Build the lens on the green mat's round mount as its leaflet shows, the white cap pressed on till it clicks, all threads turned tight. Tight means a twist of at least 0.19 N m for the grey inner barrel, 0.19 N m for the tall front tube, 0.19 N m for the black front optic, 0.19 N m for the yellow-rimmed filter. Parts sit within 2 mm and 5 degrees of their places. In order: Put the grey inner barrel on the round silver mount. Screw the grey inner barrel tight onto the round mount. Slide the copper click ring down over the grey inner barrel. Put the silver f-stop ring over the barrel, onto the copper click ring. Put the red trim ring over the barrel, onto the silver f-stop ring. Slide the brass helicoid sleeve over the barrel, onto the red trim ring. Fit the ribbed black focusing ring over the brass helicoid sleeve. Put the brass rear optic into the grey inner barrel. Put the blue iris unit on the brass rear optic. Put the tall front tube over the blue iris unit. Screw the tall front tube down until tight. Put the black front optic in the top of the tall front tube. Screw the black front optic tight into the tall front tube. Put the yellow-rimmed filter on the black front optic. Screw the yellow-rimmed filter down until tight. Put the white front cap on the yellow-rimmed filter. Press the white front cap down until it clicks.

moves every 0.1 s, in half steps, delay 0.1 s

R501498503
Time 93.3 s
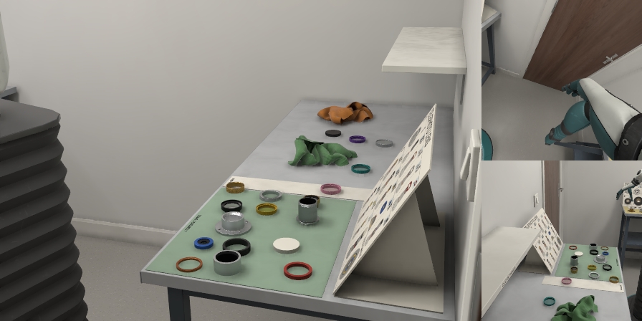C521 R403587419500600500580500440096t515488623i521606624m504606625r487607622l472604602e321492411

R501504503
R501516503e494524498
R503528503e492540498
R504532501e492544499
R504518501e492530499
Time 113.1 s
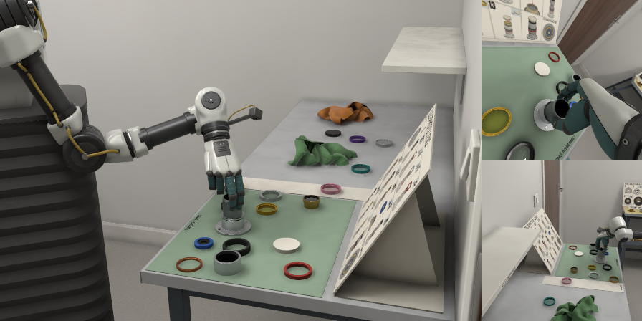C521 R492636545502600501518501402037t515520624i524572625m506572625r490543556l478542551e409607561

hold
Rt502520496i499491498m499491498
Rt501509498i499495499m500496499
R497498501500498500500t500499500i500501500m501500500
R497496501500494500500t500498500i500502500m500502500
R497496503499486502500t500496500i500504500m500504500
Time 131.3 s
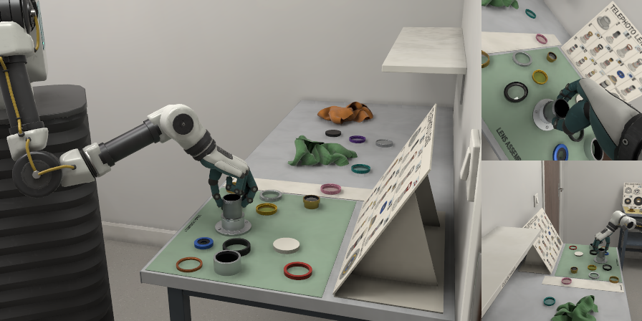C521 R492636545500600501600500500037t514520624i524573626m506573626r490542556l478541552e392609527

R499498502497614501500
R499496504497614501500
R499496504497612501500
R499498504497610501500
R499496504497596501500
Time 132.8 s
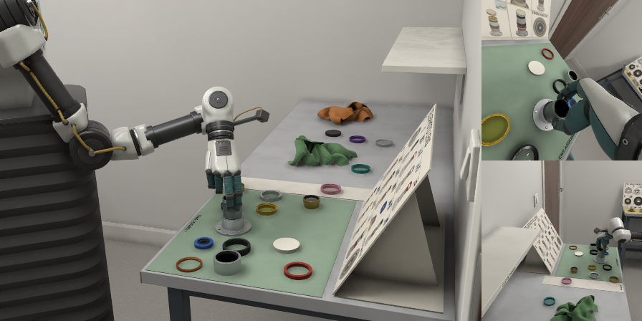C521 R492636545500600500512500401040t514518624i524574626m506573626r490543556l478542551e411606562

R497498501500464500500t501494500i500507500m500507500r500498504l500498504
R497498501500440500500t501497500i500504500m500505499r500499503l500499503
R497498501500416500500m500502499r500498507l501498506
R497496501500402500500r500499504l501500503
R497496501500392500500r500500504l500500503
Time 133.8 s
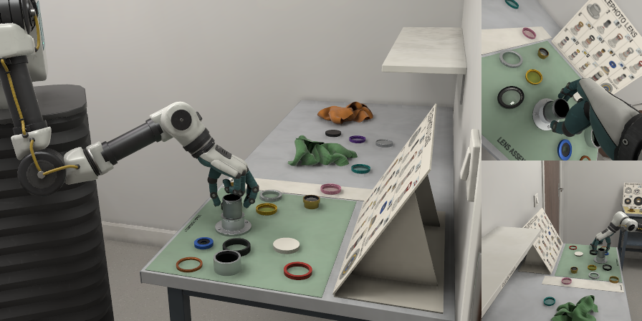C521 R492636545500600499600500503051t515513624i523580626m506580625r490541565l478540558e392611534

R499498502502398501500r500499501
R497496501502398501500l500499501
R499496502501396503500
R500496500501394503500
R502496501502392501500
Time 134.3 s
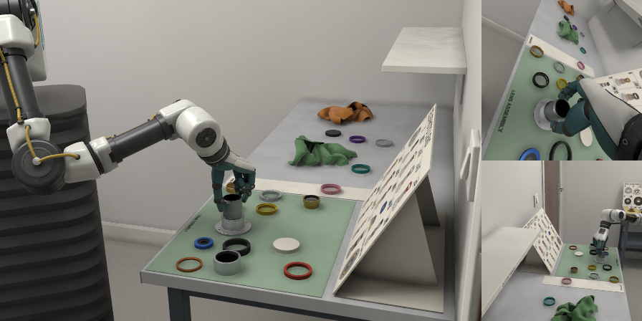C521 R492636546500600499556501583051t515513624i523580626m506580625r490540566l479539560e401599510

R500496500502392501500
R499494502502404501500
R499494502501422503500
R497496501499452502500
R497496501499480502500
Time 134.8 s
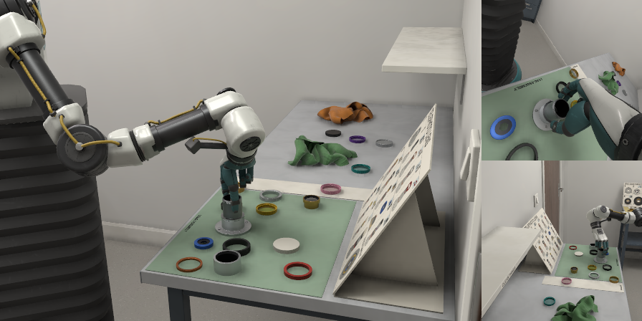C521 R492636546500600500477500597051t515513624i523580626m506580625r490540566l479539560e421594518

hold
hold
R497496501t500504500i501496500m500497500
Rt500505500i501495500m500495500
Rt500505500i500495500
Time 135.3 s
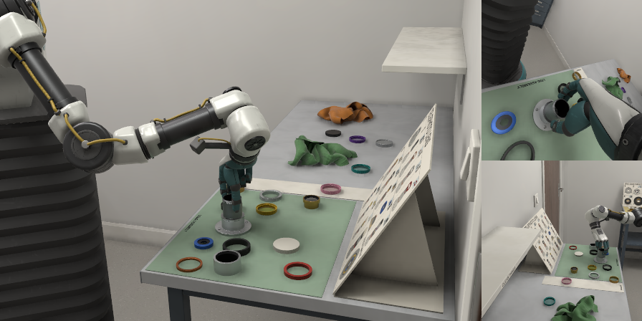C521 R492636546500600500474500596048t515515624i524578626m506578625r490540566l479539560e424594521

Rt500504500i500494500m500495500
Rt500504500i500494500m500496500
Rt500499500i500497500m500496500
Rt500502500i500497499m500499500
Rt501508499i499495499m500498499r500500499l500500499
Rt501514497i499493498m500496498r500500497l501500497
Rt501516497i499492498m500494498
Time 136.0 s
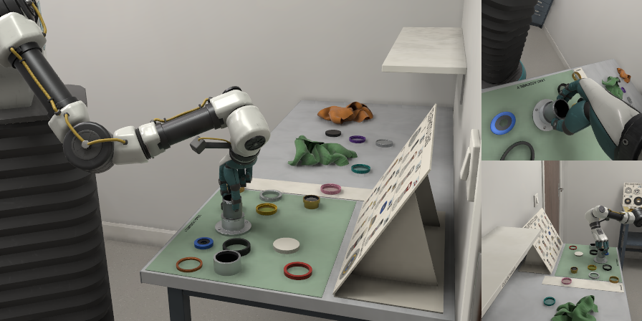C521 R492636546500600500474500596039t515518625i524572626m506573625r490540566l478539559e424594521

Ri499491498r500500497l501501497
R497496501500520500500r500500497l501501497
R497496501500546500500m500493499
R498496499499574497500r500500497l500500498
R498496499499596497500t502515497r500500497l500500498
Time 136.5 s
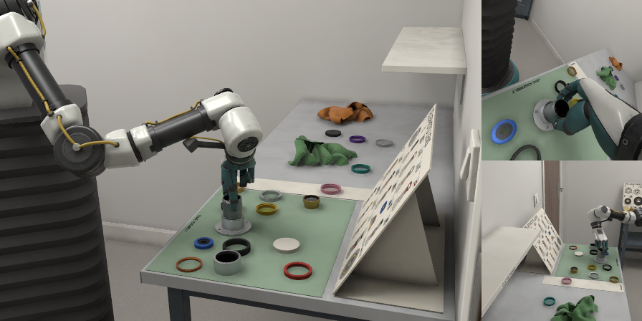C521 R492636546499600500496500600037t514520624i524572625m506573625r490540561l479540555e420594517

R497498501501606498500
R497498501500608500500m500493498r500501498l500501498
R497498501500606500500
R499498502498606499500
R499496502498606499500t504514498r499501499l500501499
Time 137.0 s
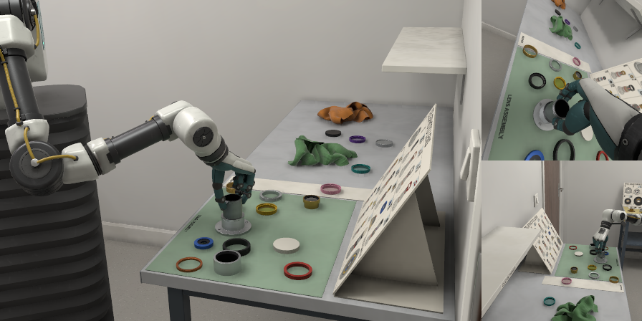C521 R492636546499600500578500562037t514520624i524572625m506573625r490541558l479541552e400600510

R497496501498608499500
R497498501498610499500
R497498501498612499500r500501499
R497498501497610501500
R499498502497612501500
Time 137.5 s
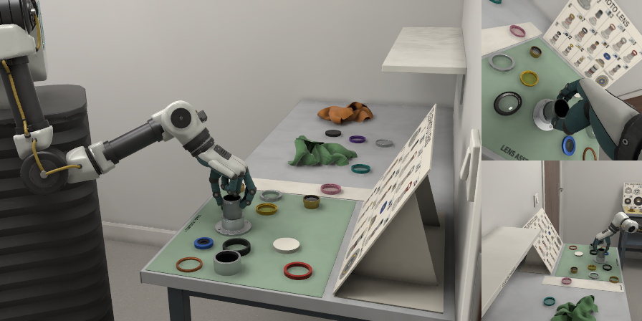C521 R492636545501600501595500470037t515520624i524572625m506573625r490542557l478542551e392611538

R499498504497614501500
R499498504497612501500
R499498504497604501500
R499496504499586502500
R497496503499560502500
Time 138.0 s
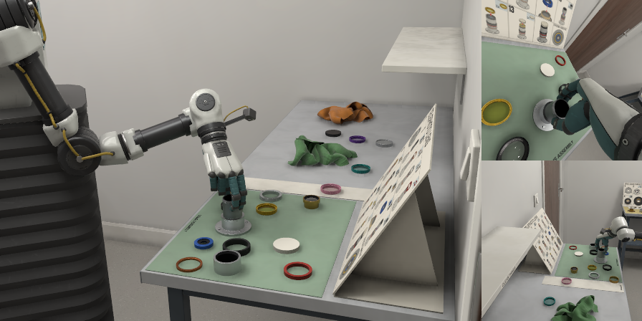C521 R492636545501600500530500405037t515520624i524572625m506572625r490542556l478542551e405608560

R497496501499530502500
hold
hold
Rt501511498i499493499m500495499
R499496504499498502500t500504500i500498500m500498500
R499496504500494500500t500499500i500501500m500501500
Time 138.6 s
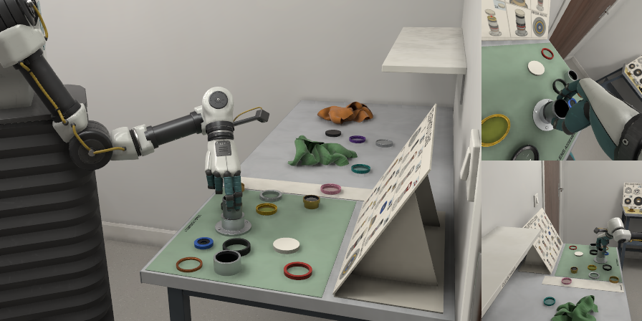C521 R492636545500600500511500401038t515519625i524572625m506572625r490542556l478542551e411606562

R497498503500486500500t500497500i500503500m500503500
R497498501500464500500t500495500i500505500m500505500
R499496502500438500500t500494500i500507500m500507500r500500503l500499501
R497496501500416500500t500497500i499505500m500504500r500499504l500498505
R496498501500402500500i499502500r500498507l500499504
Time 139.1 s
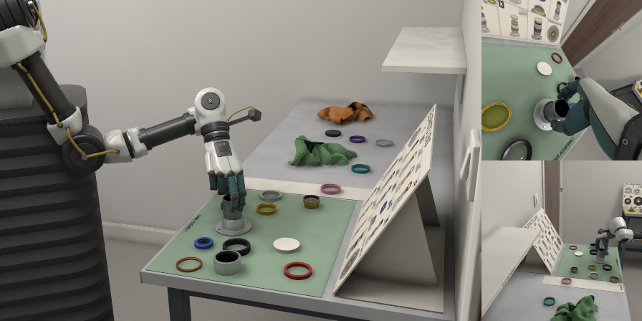C521 R492636546500600500536500407048t515514625i524578626m506578625r490542557l478541551e406608560

R496498499501394498500t500501500l500499503
R498496499501392498500r500499505l500500502
R499496502501392498500r500500502
R499496502500394500500r500500502l501500502
R499496502500394500500
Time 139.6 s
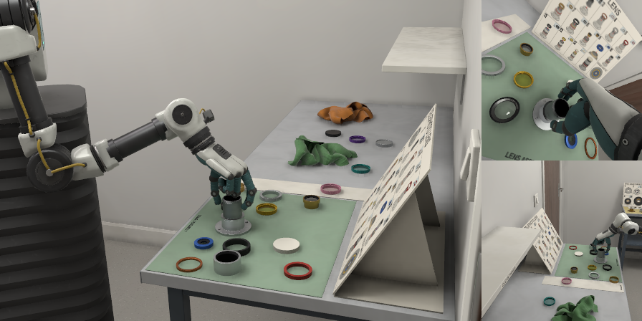C521 R492636545500600500597500474051t515514625i523580626m506580625r490540565l478540557e393612541

R499496502502396501500l500500502
R499498502502398501500l500500502
R499498502502398501500
R499496502502396501500
R500496500502394501500
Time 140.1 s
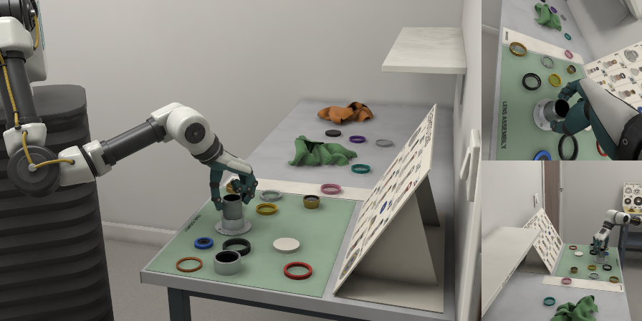C521 R492637546500600499578500563051t515514625i523580626m506580625r490540566l478540559e398601512

R500496500501394503500
R500496500501392503500
R499494502502404501500
R499494502502422501500
R497494501499452502500
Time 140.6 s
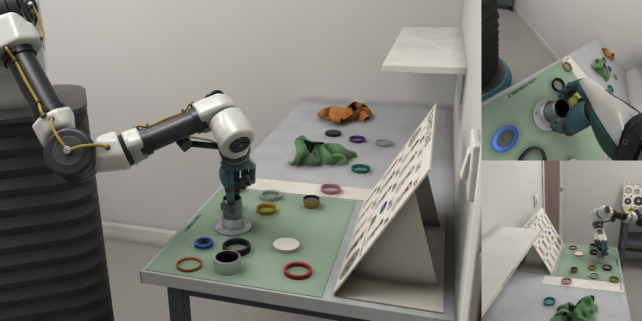C521 R492636546501600500495500600051t515514625i523580626m506580625r490540566l478540559e418595515

R497496501499480502500
hold
hold
Rt500504500i500496500m500496500
Rt500505500i500495500m500495500
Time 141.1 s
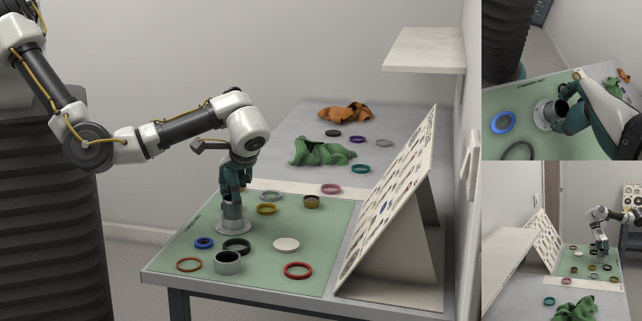C521 R492636546500600500473500596051t515514625i523580626m506580625r490540566l478540559e423594521

Rt500505500i500495500m500495500
Rt500505500i500494500m500495500
R497496501t500500499i500494500m500495500
Ri500499500m500495500
Rt501510499i500495499m500496499
Rt502522496i499491498m500492497r500500497l501500498
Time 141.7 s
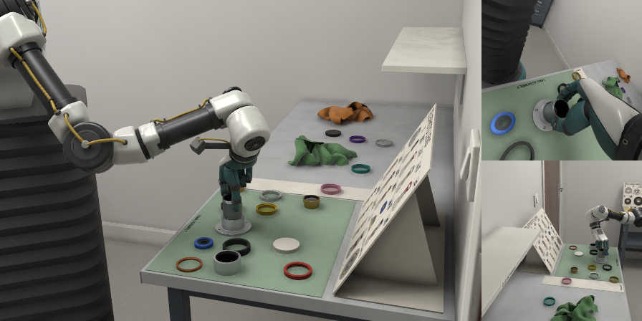C521 R492636546500600500474500596040t515517624i524573626m506572626r490540566l478540559e424594521

R498496499500502500500t503531492i499485496m499488495
R497496501500522500500m499487495r500500497l501500497
R497496501498548499500t502530491i498484496m500485495r500500497
R497496501498576499500m500486495r500500497l500500498
R497496501500598500500r500500497l500500498
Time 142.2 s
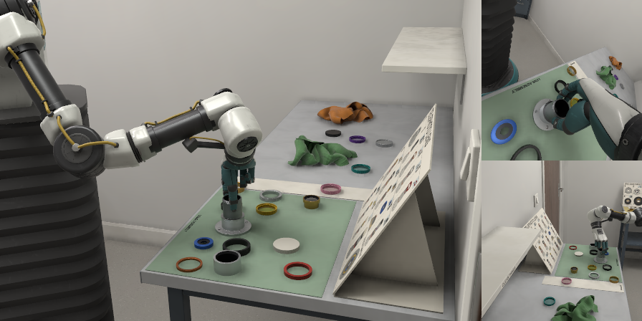C521 R492636546500600499497501600036t514521624i524572626m506572625r490540562l479540556e420594517

R497496501501606498500
R497498501501608498500t504529491r500501497l500501498
R497496501501606498500
R499496502498606499500t505529491r500501498l500501498
R499498502498604499500
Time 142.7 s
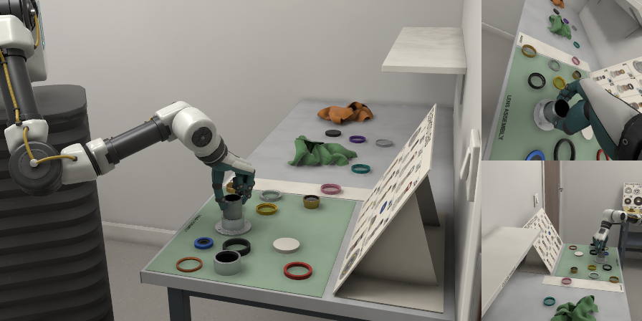C521 R492636545500600501579500561036t514521624i524572626m506573625r490541558l478541553e399600510

R499496502498606499500r500501498l500501498
R499496502498606499500
R499498502498610499500
R499498502497616501500i497483496r499502499
R499498502497622501500
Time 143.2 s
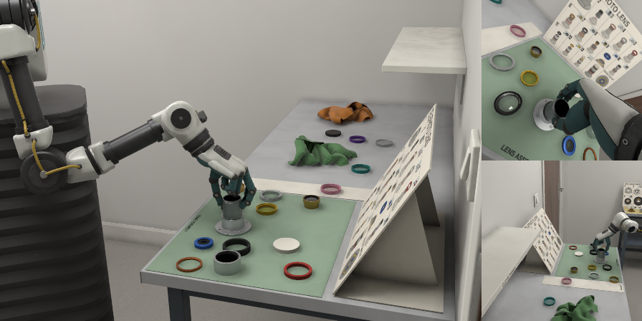C521 R492636545500600501595500469036t515521624i524572626m506572625r490542556l478542551e392611538

R499498502497622501500
R497496501497608501500
R497496501497592501500t509529492i498484496m499485495
R496496501499572502500
R496496501499556502500t515530492
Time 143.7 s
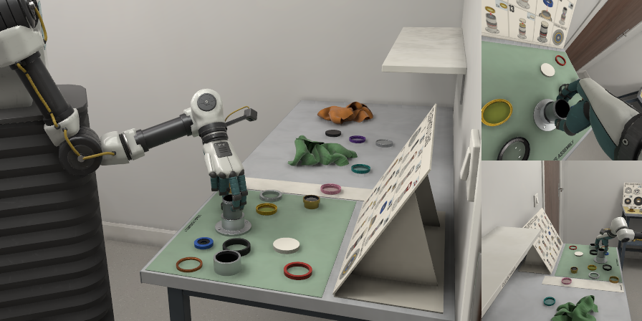C521 R492636546500600500531500405035t507521623i525571626m506572625r490543556l478542551e405608560

R497496503500534500500
Rt518530492
Rt519530491i496483495m500488496
hold
R503496503t515527492i496484495m500489496
Rt508512498i498493498m500495498
Rt499500500i501500500m499500500
Rt500498500i501502500m500502500
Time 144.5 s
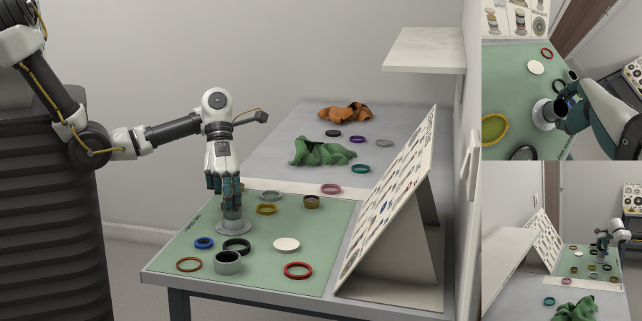C521 R491637545500600500511500401034t507521624i525571626m506570625r490543556l478542551e411606562

Rt500496500i500504500m500504500
Rt504488500i499513500m500513500r500499502l500499501
Rt508484500i499514500m500518500r500498506l500500503
Rt507490501i499509500m500511500r500499505l500499504
Rt505497500m500503500r500499503l501498506
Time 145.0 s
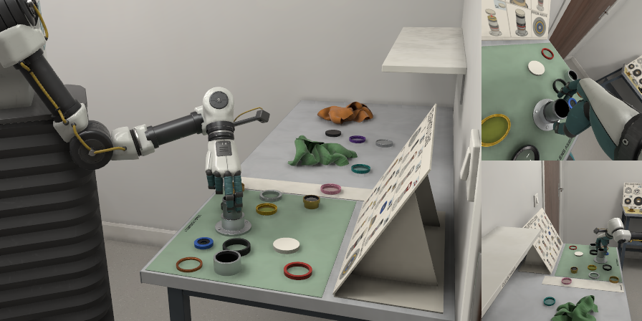C521 R492636546500600500511500401058t510510624i525583626m506583625r490542558l478541552e411606562

R497496501r500498504
Rt501502500i499500500
Rl500500502
Rr500500502
R497492501500492500500
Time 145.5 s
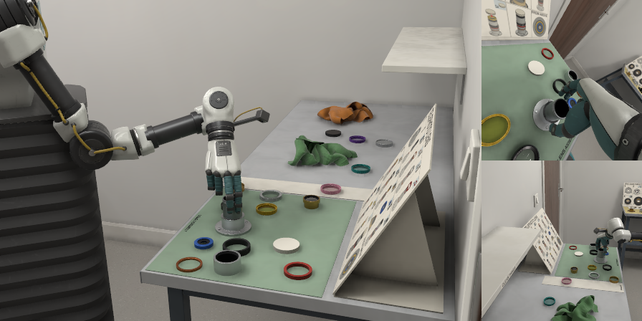C521 R492636545500600500511500401064t515508624i524586626m506586625r490539564l478539558e411606562

R497484501500482500500l501500501
R497474501500466500500r500501501
R497466501500452500500
R483466482496456494500
R463470452490470484500
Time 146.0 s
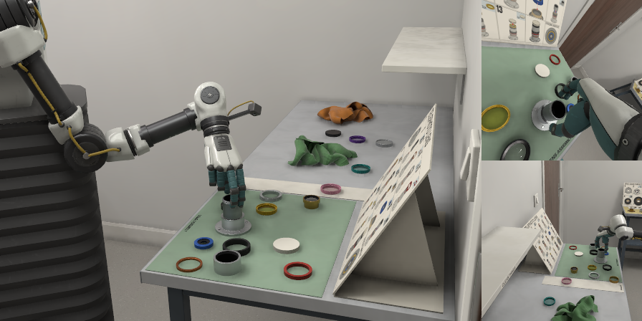C521 R492632545500600500533500406063t515508624i524586626m506586625r490540566l479539560e407607561

R445484428485480474500
R435498414480482464500
R432512411476484459500
R432520411472484455500
R436526417471486459500
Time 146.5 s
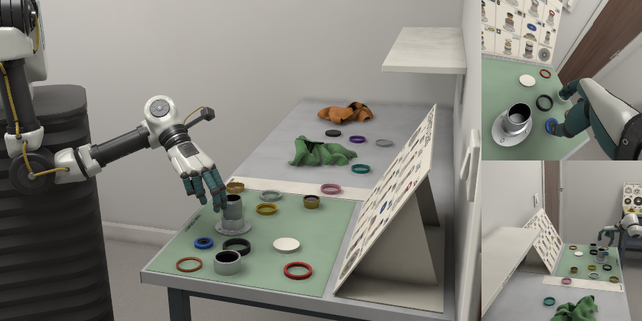C521 R480630526525596487550476417063t515508624i524586626m506586625r490540566l479539560e379613541

R439534422474486464500
R454540439481490473500
R469542459489494482500
R485530481492498491500
R496512494497498497500
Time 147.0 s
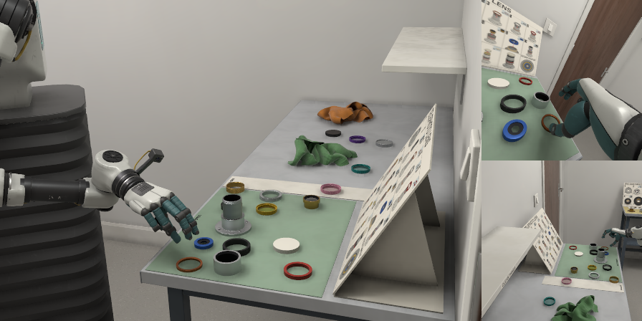C521 R467638507553581474547447429063t515508624i524586626m506586625r490540566l479539560e355601515

hold
hold
hold
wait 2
R503498503
hold
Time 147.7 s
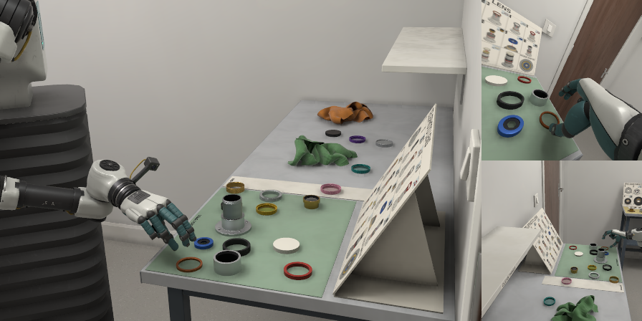C521 R467640506554580474546445431063t515508624i524586626m506586625r490540566l479539560e354601514

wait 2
R502498501
Rt500497501i499504501m500492498
Rt500490501i496511501m499477488
Rt500484500i494516499m499461466
Rt500484498i493514497m500469459
Rm501482464
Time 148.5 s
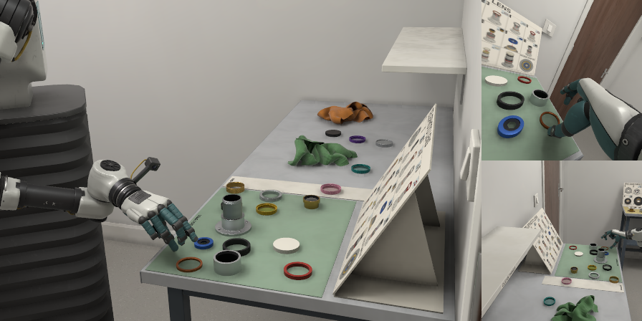C521 R467640506554580473546445430066t515498625i520598626m505561611r490540566l479539560e354601514

hold
Rm501499492
Rm500500497
R503500503501502503500t500511501i499493501
R509502499505502512500i499489501
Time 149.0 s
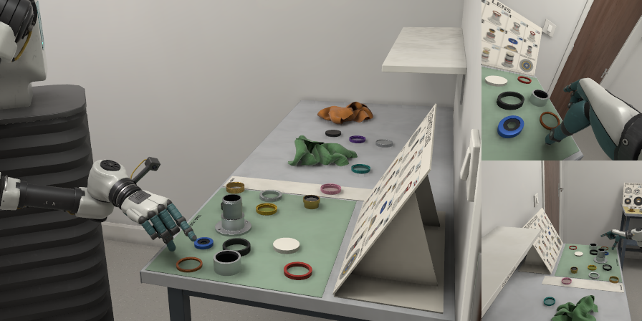C521 R467640506554580473546445430071t515488623i515606624m506544575r490540566l479539560e354601514

R514502496510500522500t500513500i500487501
R514502496513500525500t500510496i500487493
R511504497512500527500t500511490i500487488
R511504499512500527500t500505493i500495492
R511504499512500527500i500498494
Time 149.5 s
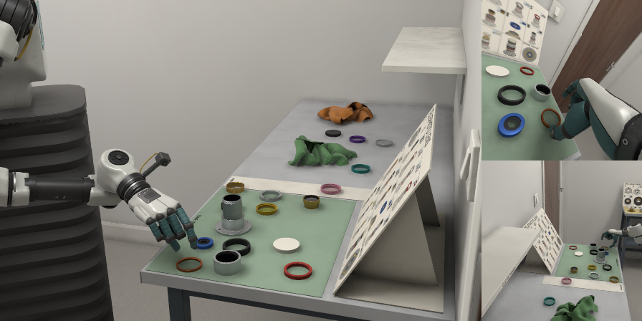C521 R469642505539590481554460426041t515507621i515584619m506544574r490540566l479539560e359601512

R509504499514500528500t500502497i500500499
R509504499514500528500t500508498i501493499m500500499r500500499l500500499
R507506498512500527500t500503496i500499500m500499500r500500501
R506508500512500527500t501506500i501494499m500500499r500500499
R506510500512500527500t501510499i501490497m500500497r500500497l500500497
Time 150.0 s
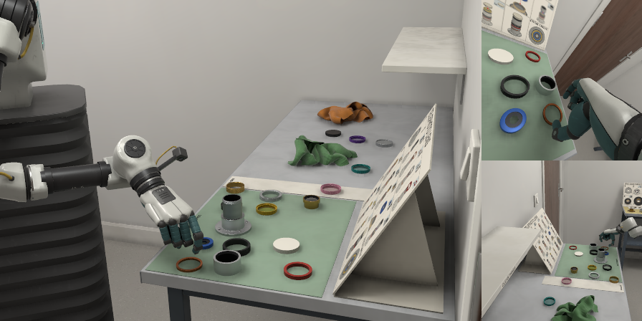C521 R470645505516598492561484423032t515514614i515579614m506544574r490540566l479539559e369600507

R506512502512500523500t500498499i500503499m500500501r500501500l500500501
R504518501506500514500r500500501l500500501
R499522502t499492498m500500502
hold
R499502502
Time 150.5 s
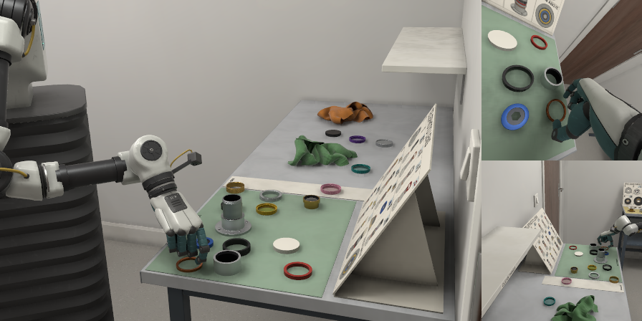C521 R470649505500600500563500422034t515513612i515581613m506543574r490540566l478539559e376600506

hold
hold
R502502501
R502508501
R501510503
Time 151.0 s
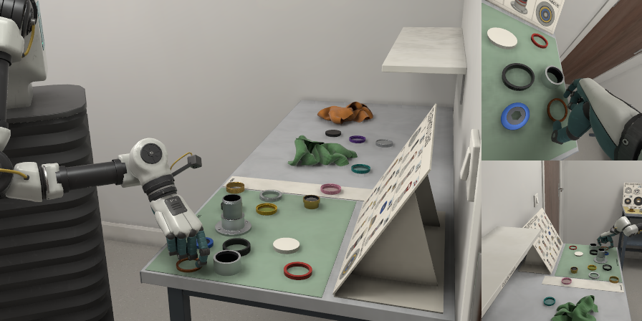C521 R470651505500600500563500422036t515512611i515582613m506543574r490540566l478539559e375601506

R501510503
R499506502
R499504502
R499502502
R501502503
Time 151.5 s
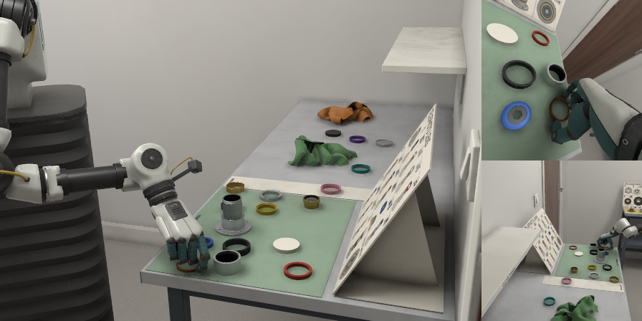C521 R470653505500600500563500422036t515512611i515582613m506543574r490540566l478539559e375602508

hold
hold
Rt502505495i501495495
hold
Rt501505496i501495496
Rt500501500i500499500
